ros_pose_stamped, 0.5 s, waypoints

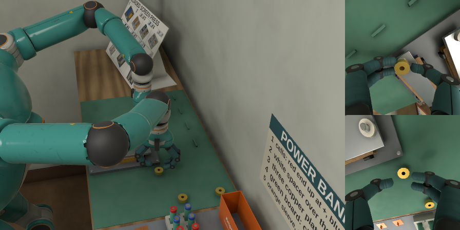R 514 -152 857, 0 0 -100, 96 -26 0, 33, tips 0 -26 129, 12 24 131, -12 24 131. L 508 58 868, 0 0 -100, -61 -79 1, 27, tips 0 24 129, 12 -19 131, -12 -22 132. Base. Camera 331 -1036 1690, 20 79 -58, 97 -24 1
right_pose: {position: {x: 0.5140, y: -0.1518, z: 0.8568}, orientation: {x: -0.795, y: -0.607, z: -0.002, w: 0.002}}
right_gripper: {position: 0.0330}
right_thumb: {thumb_x: 0.0000, thumb_y: -0.0259, thumb_z: 0.1292}
right_index: {index_x: 0.0115, index_y: 0.0243, index_z: 0.1307}
right_middle: {middle_x: -0.0115, middle_y: 0.0240, middle_z: 0.1310}
left_pose: {position: {x: 0.5082, y: 0.0580, z: 0.8681}, orientation: {x: 0.947, y: -0.321, z: -0.002, w: 0.002}}
left_gripper: {position: 0.0270}
left_thumb: {thumb_x: 0.0000, thumb_y: 0.0236, thumb_z: 0.1291}
left_index: {index_x: 0.0115, index_y: -0.0194, index_z: 0.1310}
left_middle: {middle_x: -0.0115, middle_y: -0.0216, middle_z: 0.1315}
base: {forward: 0.0000, left: 0.0000, turn_left: 0.000}

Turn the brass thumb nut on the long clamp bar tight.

right_pose: {position: {x: 0.5140, y: -0.1515, z: 0.8565}, orientation: {x: -0.795, y: -0.607, z: -0.002, w: 0.002}}
right_gripper: {position: 0.0329}
right_thumb: {thumb_x: 0.0000, thumb_y: -0.0256, thumb_z: 0.1297}
right_index: {index_x: 0.0115, index_y: 0.0247, index_z: 0.1306}
right_middle: {middle_x: -0.0115, middle_y: 0.0241, middle_z: 0.1309}
left_pose: {position: {x: 0.5086, y: 0.0580, z: 0.8685}, orientation: {x: 0.965, y: 0.262, z: -0.004, w: 0.000}}
left_thumb: {thumb_x: 0.0000, thumb_y: 0.0235, thumb_z: 0.1291}
left_index: {index_x: 0.0115, index_y: -0.0214, index_z: 0.1300}
left_middle: {middle_x: -0.0115, middle_y: -0.0213, middle_z: 0.1314}
base: {forward: -0.0004, left: 0.0002, turn_left: 0.000}
